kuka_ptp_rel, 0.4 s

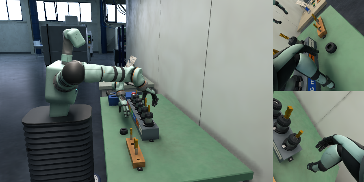R joints 99 102 -91 111 111 -52 26, 502 -363 231, 1 0 -100, 94 34 1, 47, tips 13 9 105, 20 69 105, 6 69 105. L joints 87 29 -80 107 76 -61 51, 396 -110 93, 0 1 -100, -35 94 0, 81, tips 13 10 103, 20 -89 104, 5 -90 105. Torso joints 224. Camera 239 -1313 576, 19 95 -26, 98 -20 1

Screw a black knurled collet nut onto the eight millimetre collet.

R: PTP_REL {A1 -5.88, A2 14.35, A3 -2.66, A4 -0.43, A5 13.11, A6 4.26, A7 -25.23}
L: PTP_REL {A1 0.37, A2 -13.91, A3 -1.08, A4 -15.59, A5 2.20, A6 3.92, A7 -10.20}
L: GRIP(80.3)
